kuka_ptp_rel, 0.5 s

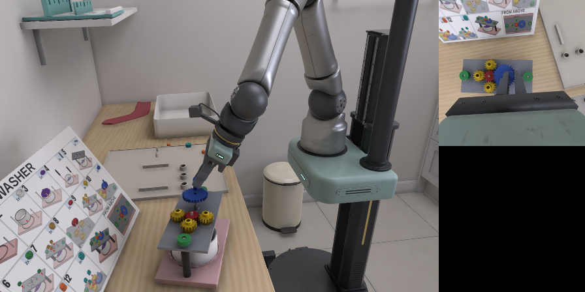R joints -30 22 20 112 -54 42 96, 473 315 969, 51 -8 -86, -16 -99 0, 11. Torso joints 486. Base. Camera 489 995 1372, -9 -90 -42, -99 11 -3

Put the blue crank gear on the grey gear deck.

PTP_REL {A1 -0.47, A2 0.59, A3 -0.32, A4 0.19, A5 -0.78, A6 -0.37, A7 1.07}
GRIP(0.0)
